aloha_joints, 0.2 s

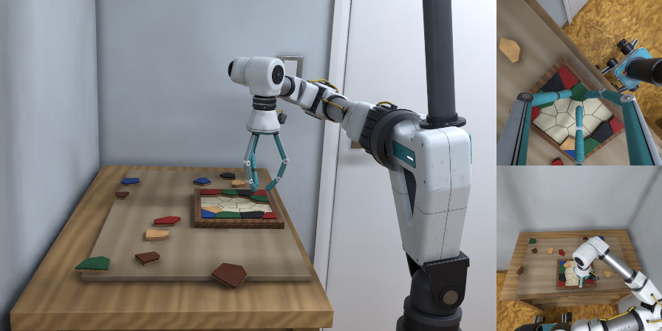R joints 114 84 -84 129 -76 105 121, 353 -315 67, 0 0 -100, -26 96 0, 31, tips 0 -25 198, 17 10 197, -17 10 197. Torso joints 214. Base. Camera 550 1040 476, -12 -96 -25, -99 11 4
[1.997, 1.466, -1.459, 2.247, -1.328, 1.834, 2.118, 0.17, 0.000, -0.025, 0.198, 0.017, 0.010, 0.197, -0.017, 0.010, 0.197, 0.214, 0.000, 0.000, 0.000]

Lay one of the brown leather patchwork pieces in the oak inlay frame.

[2.029, 1.304, -1.496, 2.187, -1.312, 1.809, 1.976, 0.28, 0.000, -0.031, 0.200, 0.027, 0.016, 0.199, -0.027, 0.016, 0.200, 0.214, 0.000, 0.000, 0.000]
